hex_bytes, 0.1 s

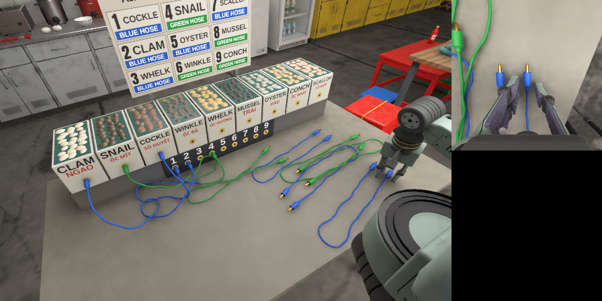R 474 586 512, 13 98 12, 69 0 -73, 29. Base. Camera 608, -4 67 75, 100 6 0

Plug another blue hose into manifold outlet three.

80080080080580B801C10800800800
